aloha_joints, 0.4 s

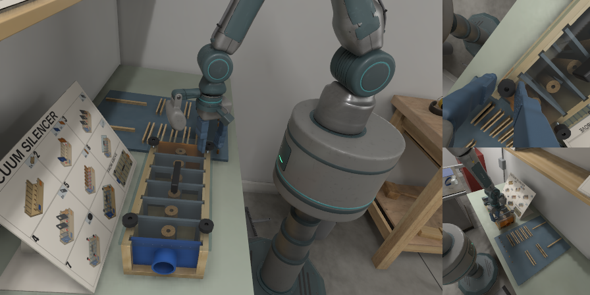R joints -20 31 128 -1 21 77, 421 144 129, 1 0 -100, 83 56 0, 38. Torso joints 320. Base. Camera 353 820 621, 2 -81 -58, -98 -12 14
[-0.357, 0.538, 2.240, -0.017, 0.358, 1.352, 0.42, 0.320, 0.000, 0.000, 0.000]

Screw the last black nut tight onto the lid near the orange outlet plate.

[-0.383, 0.528, 2.269, 0.003, 0.343, 0.386, 0.42, 0.320, 0.000, 0.000, 0.000]
